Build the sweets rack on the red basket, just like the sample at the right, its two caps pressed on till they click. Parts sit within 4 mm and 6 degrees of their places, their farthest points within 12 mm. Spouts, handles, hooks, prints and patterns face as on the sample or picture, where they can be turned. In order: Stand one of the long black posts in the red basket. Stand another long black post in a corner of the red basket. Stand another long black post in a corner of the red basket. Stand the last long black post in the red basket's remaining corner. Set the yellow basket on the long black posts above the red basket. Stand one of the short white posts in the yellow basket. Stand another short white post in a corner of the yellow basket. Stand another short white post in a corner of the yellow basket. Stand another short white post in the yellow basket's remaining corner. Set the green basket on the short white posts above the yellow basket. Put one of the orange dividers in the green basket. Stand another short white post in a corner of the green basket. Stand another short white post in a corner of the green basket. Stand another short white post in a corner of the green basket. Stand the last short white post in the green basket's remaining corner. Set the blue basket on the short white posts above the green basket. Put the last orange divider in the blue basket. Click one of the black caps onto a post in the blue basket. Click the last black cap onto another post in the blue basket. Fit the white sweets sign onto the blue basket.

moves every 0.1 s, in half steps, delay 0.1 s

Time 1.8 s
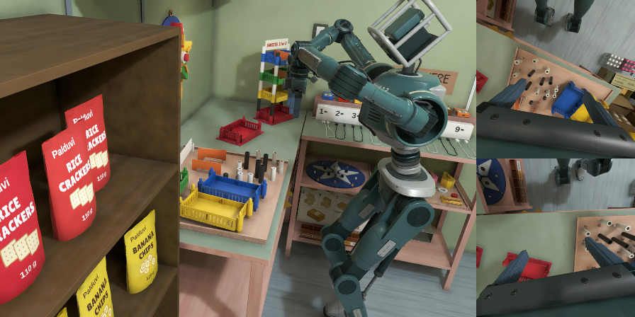C525 R564633673499600500497500400110e618553720 L556613599500600500496500400110e578564527

hold
R500500500500504502500 L504492491500498500500
R498498500499510506500 L512482477500496500500
R498496500500516512500 L524482453500492500500
R496496501503524516500 L539492428500488500500
R496494501506530519500 L548506410500484500500
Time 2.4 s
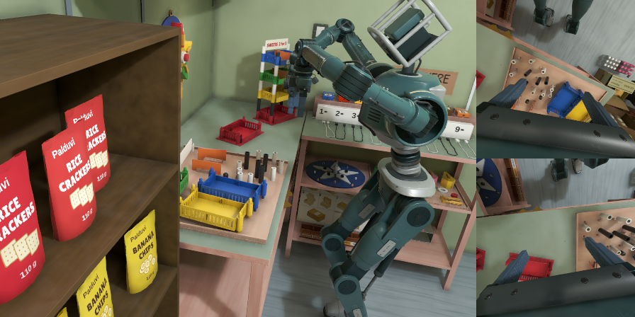C525 R564632673493600500488499401110e620552720 L559610592500600500500500400110e580563522

R494494501506534521500 L549516403500482500500e551514405
R494494503506532521500e511486494 L549518403500482500500e558518408
R497496505506532519500e504496497 L550520405500482498500e563524413
R496496503508532519500e499496496 L550520405498482498500
R496496503508532519500e493500495 L549520403498480498500
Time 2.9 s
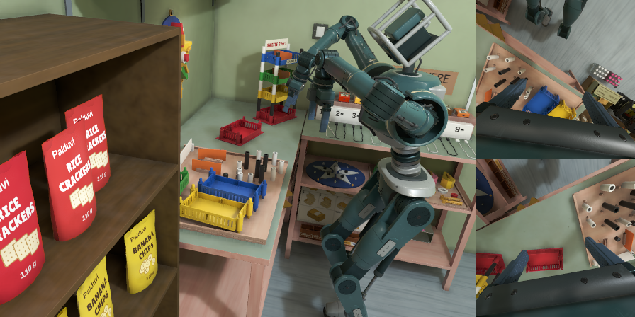C525 R562631674475596511457499410110e623548719 L574614564500600500518500402110e598569494

R497494505510532519500e487504496 L550518405500480500500
R497494507511532516500e480504493 L550520405500480500500
R497494505513530516500e475502486 L550520405500478498500
R497496505513530516500e472500483 L549518403500476498500
R499496506513532516500e468504483 L551518403498476500500
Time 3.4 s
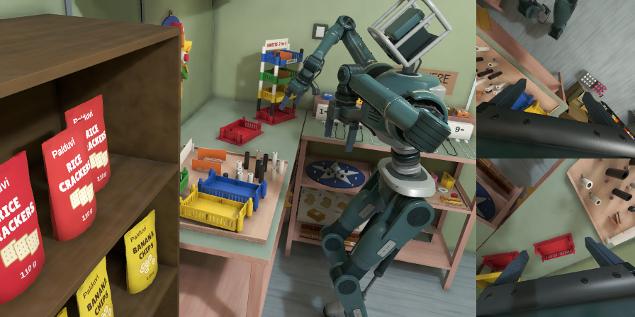C525 R561630675467590529433499425110e617549716 L587619539500600501537501407110e624584476

R501494506515532516500e463510485 L550518405498478500500
R501492506515532514500e460512481 L550518407500480498500
R499494506517532513500e457510475 L550518405500480498500
R499494506516532511500e456512474 L548518406500480500500e613558507
R503496506518530509500e455520476 L546518408498480500500e617534515
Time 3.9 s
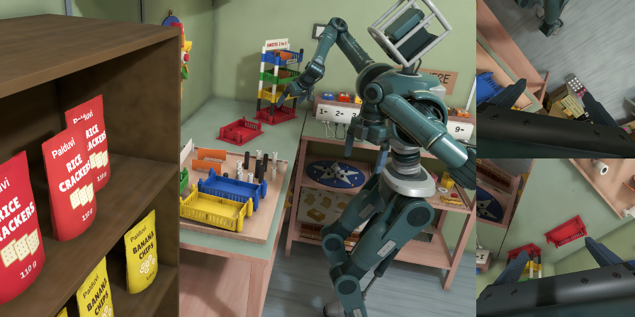C525 R562628676468580551415499448110e607552711 L600624514499600501554501416110e654603472

R503494507518530507500e459518475 L546518410498480498500e614512524
R503492507518530507500e460512469 L548518408498480498500e614500532
R503492506518532507500e456524474 L548518406500482500500e609484541
R505496503520532507500e450552485 L549518403500482500500e604468546
R505500505520530507500e452568495 L549518403498482500500e590454546
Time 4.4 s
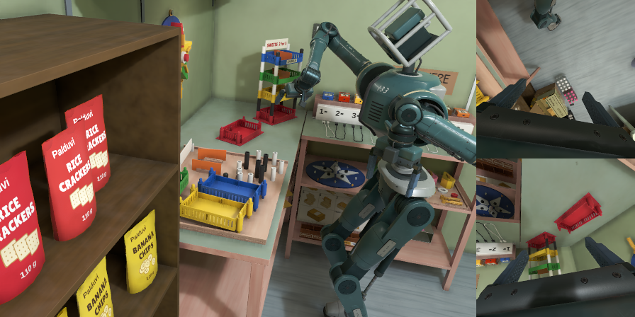C525 R563626678481568570403499474110e595559705 L613629490500600501568501427110e683601481

R503500507513520504500e471548499 L546518406498484500500e572446546
L543520413498486500500e547462534
R501500504502502500500 L537520428498488500500
L527520448500490500500
R500500502500502500500 L516518466
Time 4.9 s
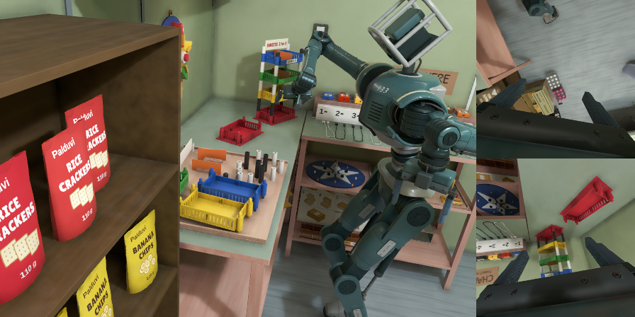C525 R563626679487564576401499484110e592565705 L624634469500600500576500435110e695594489

R501500504 L509516482
R501500504502502500500 L503508493498500500500
R501502504502502500500
R501502504
R501506504500502502500
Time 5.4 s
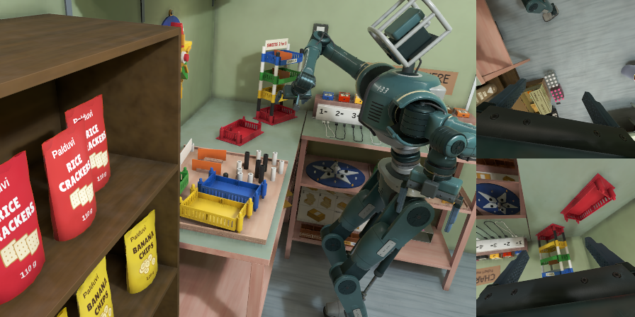C525 R563627680488563577401499485110e592565705 L625636467500600500577500436110e696594490

R502516502500502502500
R502520500500502502500
hold
hold
R500500500
